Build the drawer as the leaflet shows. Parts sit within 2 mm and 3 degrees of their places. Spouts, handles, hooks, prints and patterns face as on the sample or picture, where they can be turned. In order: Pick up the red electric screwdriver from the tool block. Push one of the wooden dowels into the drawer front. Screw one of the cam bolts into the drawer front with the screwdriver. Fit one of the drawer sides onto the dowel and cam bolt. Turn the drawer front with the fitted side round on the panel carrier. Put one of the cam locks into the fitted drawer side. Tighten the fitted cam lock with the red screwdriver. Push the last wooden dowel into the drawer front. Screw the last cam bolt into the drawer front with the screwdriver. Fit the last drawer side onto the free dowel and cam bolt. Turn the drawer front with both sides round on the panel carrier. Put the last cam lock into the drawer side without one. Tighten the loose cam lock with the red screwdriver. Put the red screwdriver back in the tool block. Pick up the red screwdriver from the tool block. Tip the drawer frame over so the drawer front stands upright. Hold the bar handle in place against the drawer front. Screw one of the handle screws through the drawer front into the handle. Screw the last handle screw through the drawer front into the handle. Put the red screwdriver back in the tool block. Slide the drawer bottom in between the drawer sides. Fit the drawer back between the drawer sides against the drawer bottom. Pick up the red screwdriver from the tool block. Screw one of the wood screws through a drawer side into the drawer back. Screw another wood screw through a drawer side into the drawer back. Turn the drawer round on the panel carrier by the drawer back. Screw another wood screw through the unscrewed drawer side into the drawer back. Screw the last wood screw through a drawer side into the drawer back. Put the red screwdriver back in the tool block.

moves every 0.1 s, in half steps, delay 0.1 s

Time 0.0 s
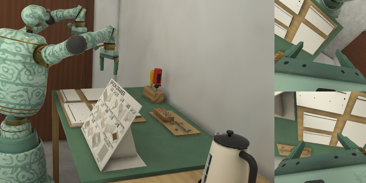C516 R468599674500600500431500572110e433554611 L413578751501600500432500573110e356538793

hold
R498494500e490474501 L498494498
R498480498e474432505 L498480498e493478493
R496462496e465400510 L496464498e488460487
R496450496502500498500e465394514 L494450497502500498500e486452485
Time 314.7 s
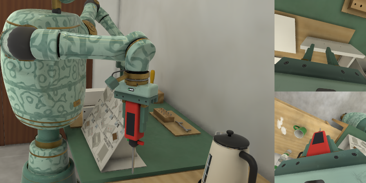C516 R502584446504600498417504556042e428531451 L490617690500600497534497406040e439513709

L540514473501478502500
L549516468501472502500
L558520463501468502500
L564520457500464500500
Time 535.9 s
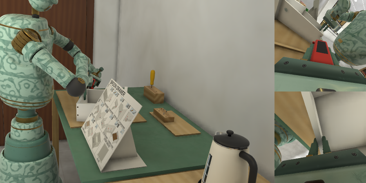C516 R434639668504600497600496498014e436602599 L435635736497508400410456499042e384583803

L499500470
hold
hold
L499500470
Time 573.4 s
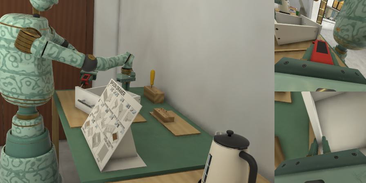C516 R494637697500600500421500438014e443582645 L424633747490515402401495509042e372585816

R507494458498534502500e507502471
R505494458498534502500e506504468
R504494464498528502500e505500472
R501496470498522502500e504498480
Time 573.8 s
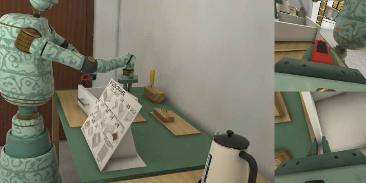C516 R497636688501600500408501460014e444583637 L424633747490515402401495509042e372585816

R502498482498508502500
R499502494498498502500
R498502498
hold
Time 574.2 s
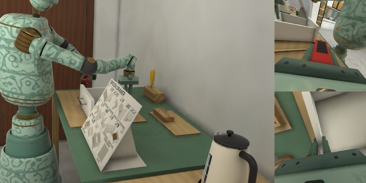C516 R497637684500600500406500467014e444584635 L424633747490515402401495509042e372585816

hold
hold
R498500498
R498502498
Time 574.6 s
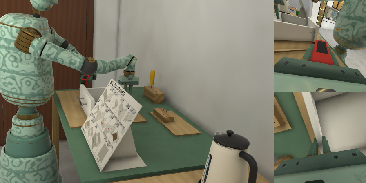C516 R497638684499600499406499467014e444584635 L424633747490515402401495509042e372585816

hold
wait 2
R496500496
R496502496
R496506498
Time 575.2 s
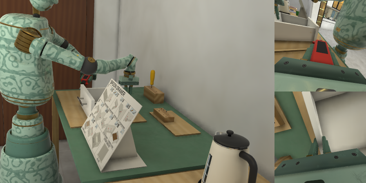C516 R497638684499600499406499467014e444583636 L424633747490515402401495509042e372585816

R496506498
R496490498500500498500
hold
hold
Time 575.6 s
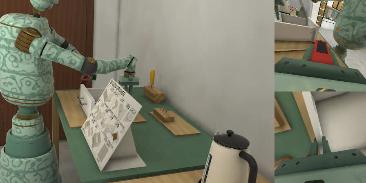C516 R497638684500600500406500467014e444584635 L424633747490515402401495509042e372585816

hold
hold
hold
R496500498500498500500
R496504498
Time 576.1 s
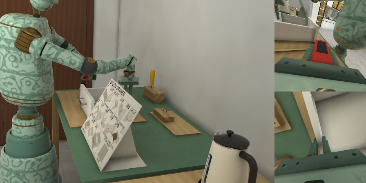C516 R497638684500600499406500467014e444584635 L424633747490515402401495509042e372585816

R496508498
R496508498
hold
hold
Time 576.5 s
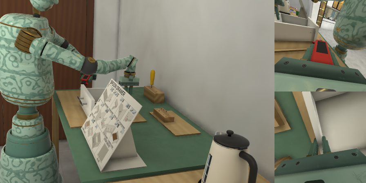C516 R498639684498600499406498467014e444584636 L424633748490515402401495509042e372585816

hold
R496506500500498498527
R498504500
hold
R502500500500500500500
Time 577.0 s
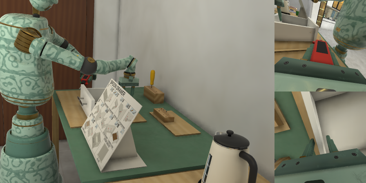C516 R497640684499600499406498466041e444584636 L424633747490515402401495509042e372585816

R500500500
hold
R498498500
hold
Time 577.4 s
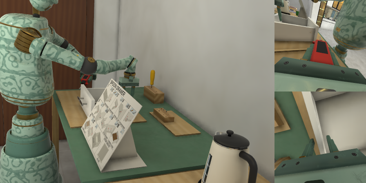C516 R498640684498600499406498466041e444584637 L424633747490515402401495509042e372585816

hold
R500482500 L506478499506498501500
R500464500 L514456498512496499500
R500448498 L522436499520496498500
R498442498 L528426497524496501500
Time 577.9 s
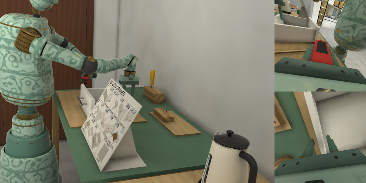C516 R498635684499600499406498466041e445581636 L426627747492521403400494507042e370579818

R496442496500502502500 L530422497524494501500
R495448491498502502500 L527426497520494498500
R495458491498502500500 L520440498516496500500
R497468494498502500500 L514458500512498501500
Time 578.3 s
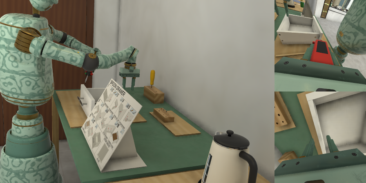C516 R497624684498600498406498467041e446578634 L432613747495536407400494503042e369572820

R498482496 L508476499506498501500
hold
hold
hold
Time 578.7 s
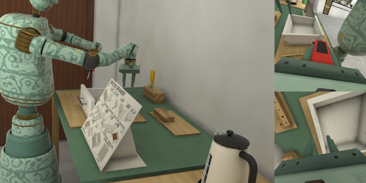C516 R497620683498600498405497468041e447576633 L434608747496542409400493501042e370570821

R498500500 B501499499
B503496497
B507492495
B510488492
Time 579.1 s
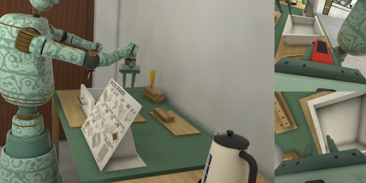C516 R498620681498600497405497468041e447576632 L435608745496542409400494501042e371570820

B513484489
B516480487
B519477485
B521475482
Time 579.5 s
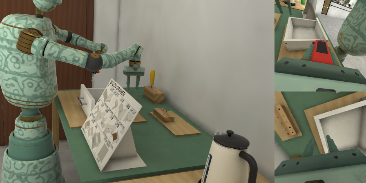C516 R504620669498600497404497471041e452576623 L444608736493542409400493505042e381570813

B523472480
B524470480
B525469479
B526469479
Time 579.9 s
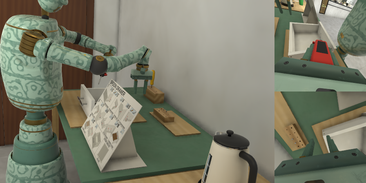C516 R515620649498600498403497477041e459576607 L458608719487542410401493511042e399570801

B526469479
B524470480
B523471480
B522473481
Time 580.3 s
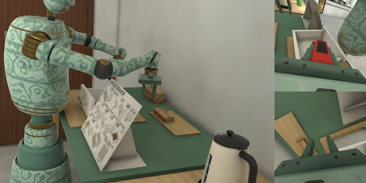C516 R525620624498600498401497484041e468576584 L474608697481542411402493518042e423570782

B520475483
B518478485
B515482488
B512486490
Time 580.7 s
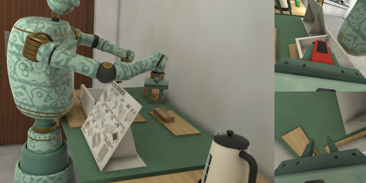C516 R531620609498600498401497488041e471576572 L483608684477542412403493522042e434570772

B509490493
B505494496
hold
hold
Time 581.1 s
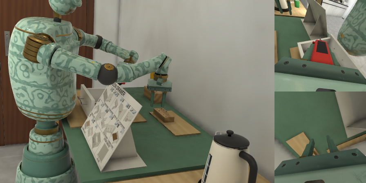C516 R533620602497600498401497490041e473576565 L487608678476542412403493524042e441570766

hold
hold
hold
hold
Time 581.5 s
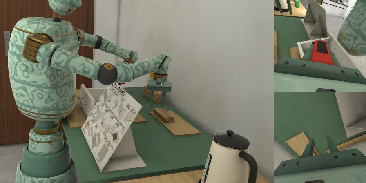C516 R533620602498600498401497490041e473576565 L486608679476542412403493523042e440570766

hold
L516490496506500497500
L535480492514500496500
L553474486524500495500
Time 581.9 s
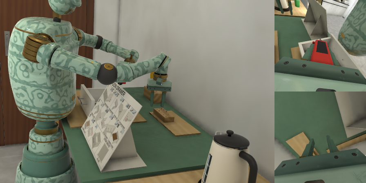C516 R533620603498600498401497490041e473576565 L489607678476545414403494523042e441570765

L565472484527500493500
L575472483531500490500
L581476485535498490500
L583484486535498490500
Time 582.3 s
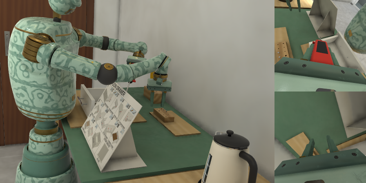C516 R533620602498600498401497490041e473576565 L503601675479563425403494522042e454570759

L583490488535500490500
L579496491537500490500
L578502493537500488500
L574506495537500488500
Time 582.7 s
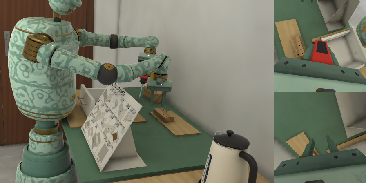C516 R533620602498600498401497490041e473576565 L523600673485584448402495520042e472563743

L572510498537498488500
L570514500537498488500
L567514502537500490500
L561514503535500490500
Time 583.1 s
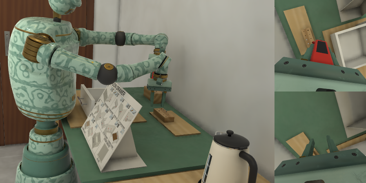C516 R533620602498600498401497490041e473576565 L537603673491595469402497518042e480558731

L557514505535500488500
L547512509531500490500
L537508508527500493500
L525506505521500494500
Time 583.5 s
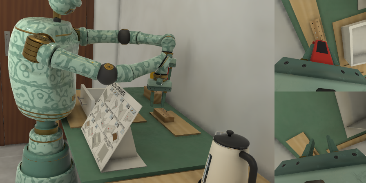C516 R533620602498600498401497490041e473576565 L548606674497600492401499517042e487553716

L517504504515502494500
L508502503
hold
hold
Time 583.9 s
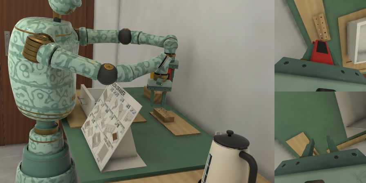C516 R533620602498600498401497490041e473576565 L552607675500600501402500517042e488552709

hold
hold
L495510494
L495522491
L495526491
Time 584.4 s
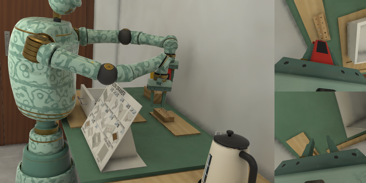C516 R533620602498600498401497490041e473576565 L551608674500600501402500518042e488552709

L495522493
L498516496
L498510498
L498506500
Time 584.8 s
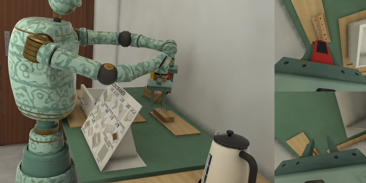C516 R533620602498600498401497490041e473576565 L551614673500600501402500518042e488555708

L498506500
hold
L498506500
hold
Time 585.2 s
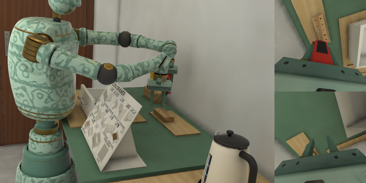C516 R533620602498600498401498490041e473576565 L551614672501600501402500518042e488556708

hold
hold
L498488502
L498472502
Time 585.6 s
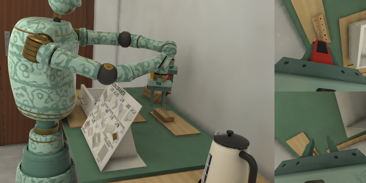C516 R533620602498600498401497490041e473576565 L551615672501600501402501518042e488556708

L500454500
L498450500
L498448504
L499452508
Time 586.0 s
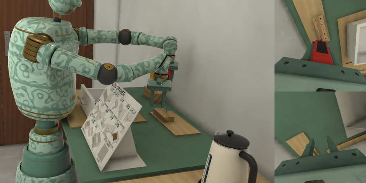C516 R533620602498600498401497490041e473576565 L551608673500600501402500518042e488551708

L501458508
L501468508
L498482504
hold
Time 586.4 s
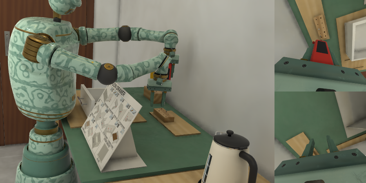C516 R533620602498600498401497490041e473576565 L551600674500600501402500518042e488547709

hold
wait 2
B499501501
B495506504
B489513508
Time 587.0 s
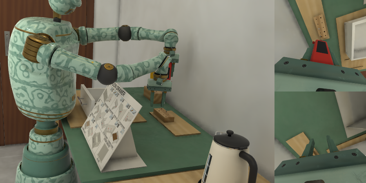C516 R533620603498600498401497490041e473576566 L551599675500600501402500518042e488546709

B483519513
B478524517
B474529521
B470533523
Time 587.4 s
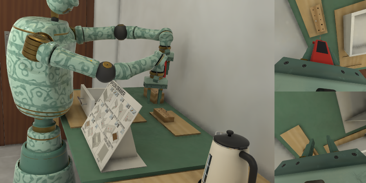C516 R527620619498600498401497486041e468576582 L542599691500600501401500513042e475546726

B468536525
B467537526
B466538527
B466537526
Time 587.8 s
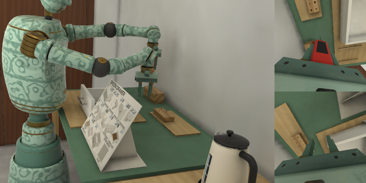C516 R518620642498600498402497479041e462576599 L528599716500600501400500507042e461546743

B468536525
B471533523
B474529520
L500496498 B479523516
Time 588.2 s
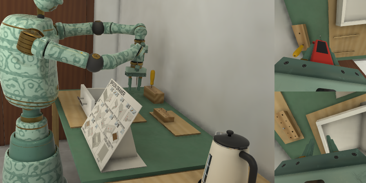C516 R504620669498600497404497472041e452576621 L509599743500600501400500499042e440546765

B484517512
B490511508
B496505504
hold
